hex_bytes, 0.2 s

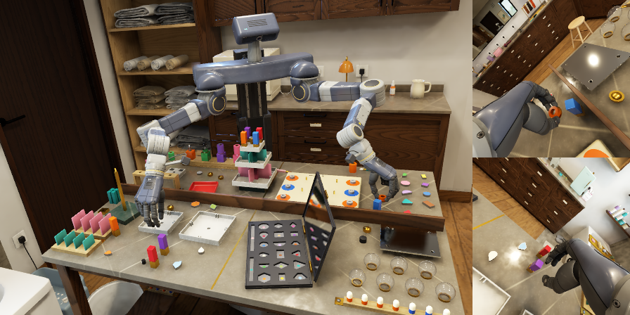R -306 635 1002, 0 100 -2, -24 -2 -97, 26, tips 15 26 124, 23 67 126, 6 67 125, -10 40 66, -22 39 60. L 443 685 1120, 4 100 -2, -86 4 50, 17, tips 15 -29 124, 24 -61 126, 6 -61 125, -10 -40 62, -21 -39 56. Base. Camera 752, -4 40 91, 100 9 0

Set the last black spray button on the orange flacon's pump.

720A077F07D78098ADBA9800800800800800800800800800800800800800800800802884637804804840FAB8008008008008008008008008008018027EB7FA7FE7EB800800800
